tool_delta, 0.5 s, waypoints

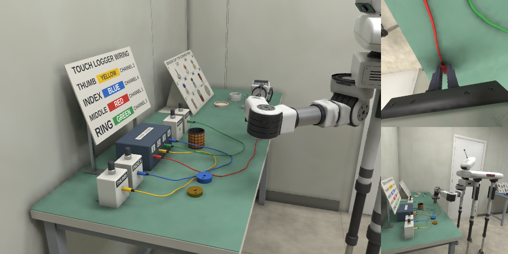R 285 549 1381, 7 95 32, -97 0 23, 12. Base. Camera 563, 0 35 94, 100 1 0

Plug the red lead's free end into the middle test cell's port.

R494502484499500496488 B500500500
